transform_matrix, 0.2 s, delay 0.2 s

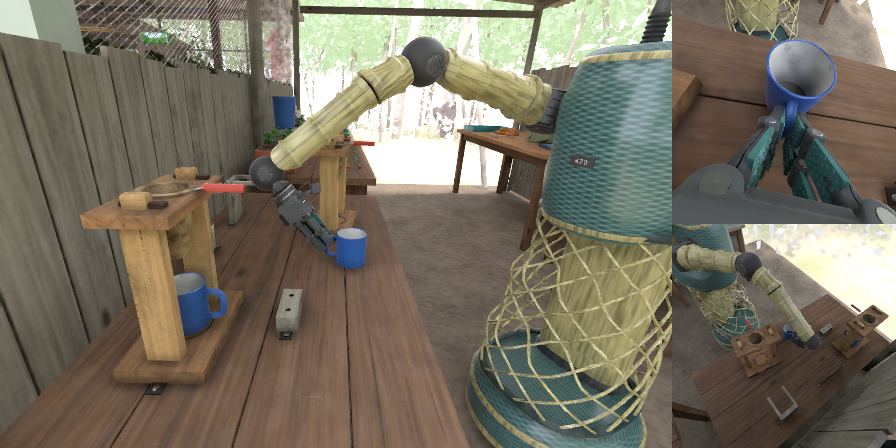R 845 -223 818, -54 34 -77, 53 85 0, 10. Base. Camera 1170 537 1187, -40 -84 -36, -91 42 2
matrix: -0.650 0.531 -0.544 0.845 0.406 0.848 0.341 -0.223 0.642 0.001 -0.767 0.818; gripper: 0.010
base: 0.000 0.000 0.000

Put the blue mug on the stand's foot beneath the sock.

matrix: -0.650 0.531 -0.543 0.845 0.407 0.847 0.341 -0.223 0.641 0.001 -0.767 0.832; gripper: 0.000
